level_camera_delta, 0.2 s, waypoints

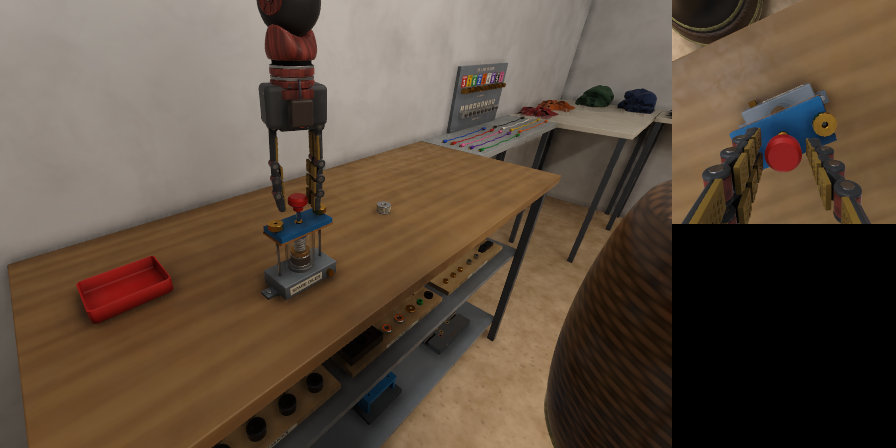R -63 235 516, -1 100 1, -93 0 -38, 43. Camera 409, 1 49 87, 100 -1 0

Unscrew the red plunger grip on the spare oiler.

R500500500500559500500
